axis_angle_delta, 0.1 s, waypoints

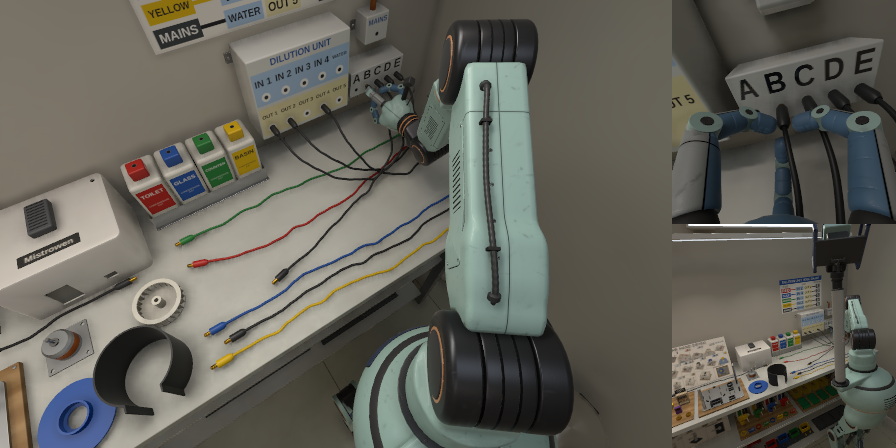R 641 -335 122, 100 -6 -6, -9 -74 -67, 20, tips 0 -17 131, 16 9 132, -17 8 132. Base. Head -32 58. Camera 29 173 695, 45 -28 -85, -53 -85 0

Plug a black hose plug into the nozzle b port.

position: -0.1 0.0 0.0; rotation: -0.27 -0.83 0.48 0.8; gripper: 2.1; thumb: 0.0 -0.2 0.1; index: 0.0 0.0 0.1; middle: 0.1 0.1 0.1
base: 0.0 0.0 0.0
head: 0.4 -0.5
